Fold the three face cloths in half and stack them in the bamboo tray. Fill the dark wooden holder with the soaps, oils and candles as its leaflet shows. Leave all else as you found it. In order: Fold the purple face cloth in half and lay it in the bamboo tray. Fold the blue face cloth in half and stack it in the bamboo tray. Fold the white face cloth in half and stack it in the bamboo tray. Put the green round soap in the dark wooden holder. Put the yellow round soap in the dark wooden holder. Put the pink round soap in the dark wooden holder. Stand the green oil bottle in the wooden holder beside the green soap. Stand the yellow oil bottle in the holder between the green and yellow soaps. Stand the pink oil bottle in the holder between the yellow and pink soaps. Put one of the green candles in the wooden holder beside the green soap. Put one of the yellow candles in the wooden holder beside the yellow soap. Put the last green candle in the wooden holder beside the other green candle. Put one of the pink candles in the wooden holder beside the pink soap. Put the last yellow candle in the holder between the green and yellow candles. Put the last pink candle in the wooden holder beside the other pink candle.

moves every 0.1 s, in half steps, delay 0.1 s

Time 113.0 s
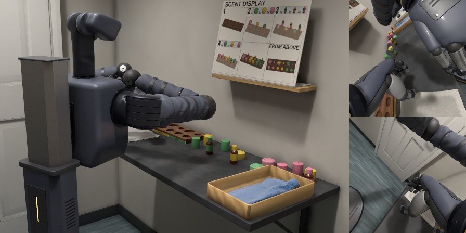C513 R436601649500600500424500566052t515514624i521580625m504580625r487581622l472582610e527575607 L461601676500600501425500566052t515487624i521420625m504420625r487419622l472417609e369572686

R487516547500510500500 L494514542500508500500
R485516555500510500500 L494516549500510500500
R485516562502510501500 L493518553500510500500
R484518566502512501500 L492520558500512500500
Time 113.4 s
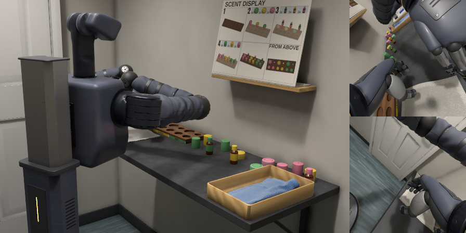C513 R433605661500600500429500571052t515514624i521580625m504580625r487581622l472582610e521576612 L460605687500600500430500571052t515487624i521420625m504420625r487419622l472417609e372573686

R481522567502512501500 L493520560500512500500
R480522569502512501500 L493520560500512500500
R482522570503512499500e460484524 L493522560500512500500
R480522569503512499500e463464523 L491522559500510500500
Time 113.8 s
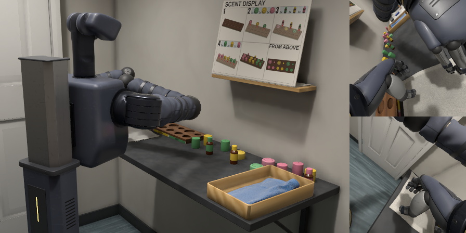C513 R429610677500600500436500577052t515514624i521580625m504580625r487581622l472582610e512576617 L459609700500600499437501577052t515487624i521420625m504420625r487419622l472417609e378575686

R482520565502512501500e465460520 L491522557502510501500
R486520560502510501500e460476519 L493522553502510501500
R487520554502510501500e461498515 L496522548500510500500
R489522548502510501500 L497522539501508498500
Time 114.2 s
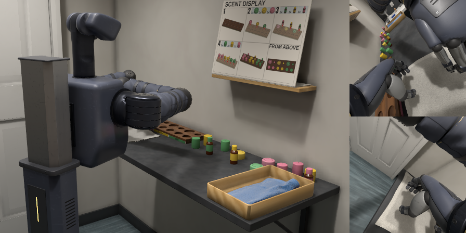C513 R426614689500600500442500581052t515514624i521580625m504580625r487581622l472582610e506570620 L457614711500600499442501581052t515487624i521420625m504420625r487419622l472417609e384574686

R490520539 L496520531503506499500
R492520526503504499500 L497520522502504501500
R494518515503504499500 L498518513
R500518507 L501518506
